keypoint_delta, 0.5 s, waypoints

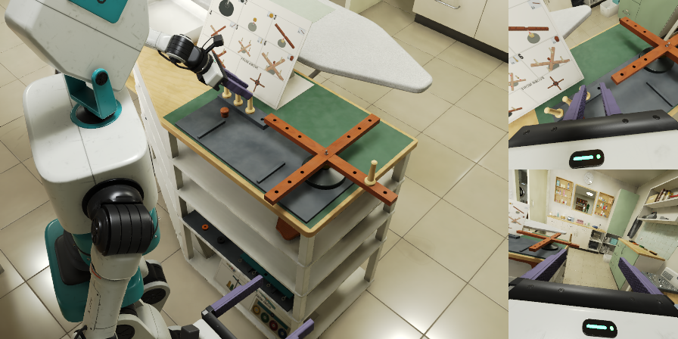R 49 911 506, 75 7 65, 66 -13 -74, 128. L -29 1000 1264, 66 72 21, 31 0 -95, 33. Base. Camera 1143, 0 73 69, 100 0 0

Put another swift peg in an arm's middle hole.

R500500500 L491542527498501510493501508 B500500500
